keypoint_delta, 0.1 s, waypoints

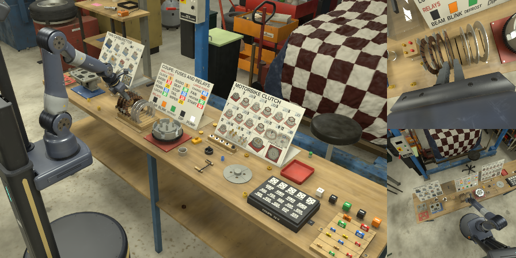R -368 933 1756, 34 87 36, 71 1 -70, 13. Base. Camera 1099, 0 55 84, 100 0 0

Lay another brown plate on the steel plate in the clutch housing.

R500500501499501500500501500 B500500500
